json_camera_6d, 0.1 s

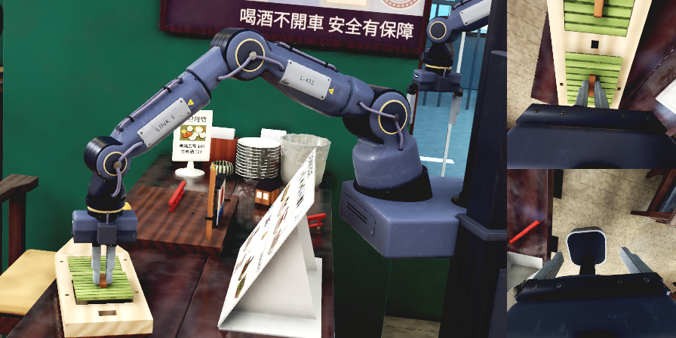R 448 -126 2062, -8 96 26, 97 1 26, 110. L -276 196 1496, -9 96 26, 96 1 29, 11. Base. Camera 1433, 8 -96 -26
{"right": {"position": [0.448, -0.126, 2.062], "rotation": [-0.248, -0.270, 0.930, 0.965, 0.013, 0.261], "gripper": 0.110}, "left": {"position": [-0.276, 0.196, 1.496], "rotation": [-0.280, -0.269, 0.921, 0.956, 0.007, 0.293], "gripper": 0.011}, "base": [0.000, 0.000, 0.000]}

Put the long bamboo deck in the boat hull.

{"right": {"position": [0.448, -0.126, 2.062], "rotation": [-0.248, -0.270, 0.930, 0.965, 0.014, 0.262], "gripper": 0.110}, "left": {"position": [-0.277, 0.201, 1.497], "rotation": [-0.280, -0.269, 0.921, 0.956, 0.009, 0.293], "gripper": 0.000}, "base": [0.000, 0.000, 0.000]}
